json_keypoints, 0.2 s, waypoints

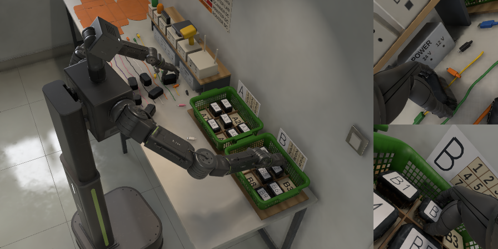R 625 -503 858, 19 -1 -98, 97 -14 19, 44, tips 13 10 105, 17 67 105, 3 67 106, -11 67 102, -23 74 92. L 593 308 830, 0 0 -100, -96 30 0, 75, tips 13 6 104, 18 -82 105, 4 -83 105, -10 -83 102, -24 -84 88. Base. Camera -399 -1187 2370, 41 55 -73, 81 -59 1
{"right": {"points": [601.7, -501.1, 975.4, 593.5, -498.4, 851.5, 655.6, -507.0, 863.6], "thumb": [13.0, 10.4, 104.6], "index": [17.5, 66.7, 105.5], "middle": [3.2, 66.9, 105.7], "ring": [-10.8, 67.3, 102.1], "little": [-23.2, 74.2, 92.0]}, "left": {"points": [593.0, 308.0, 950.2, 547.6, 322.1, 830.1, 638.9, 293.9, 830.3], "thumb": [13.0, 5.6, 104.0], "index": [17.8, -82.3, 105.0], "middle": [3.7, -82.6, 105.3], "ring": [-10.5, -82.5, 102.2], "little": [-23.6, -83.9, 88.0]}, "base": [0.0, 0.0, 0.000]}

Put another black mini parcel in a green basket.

{"right": {"points": [601.9, -501.2, 969.6, 593.2, -498.7, 845.6, 656.2, -507.5, 858.0], "thumb": [12.9, 9.4, 104.7], "index": [17.5, 68.3, 105.5], "middle": [3.1, 68.4, 105.7], "ring": [-10.2, 68.9, 102.1], "little": [-23.2, 74.8, 92.1]}, "left": {"points": [593.2, 308.0, 949.1, 554.9, 320.0, 829.0, 632.2, 296.2, 829.2], "thumb": [13.0, 1.4, 104.5], "index": [17.7, -82.1, 105.5], "middle": [3.2, -77.0, 105.2], "ring": [-10.5, -74.7, 102.0], "little": [-23.5, -78.9, 90.0]}, "base": [-0.1, 0.1, 0.000]}
